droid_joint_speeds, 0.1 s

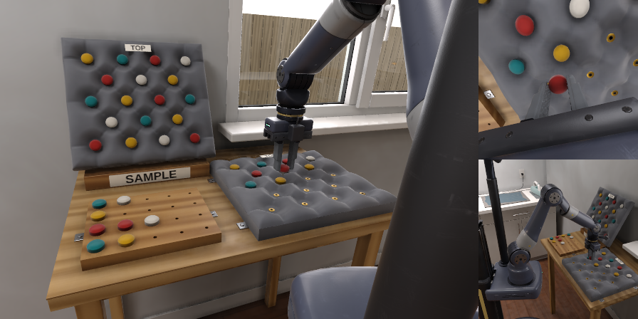R joints -17 38 88 1 54 -4, 495 139 75, 0 1 -100, 36 -93 -1, 28. Torso joints 542. Base. Camera -195 273 359, 93 -2 -37, -1 -100 5

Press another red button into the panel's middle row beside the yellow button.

[0.46, 0.21, -0.38, 0.00, 0.17, -0.46, 0.81, 0.000, 0.000, 0.000, 0.00]
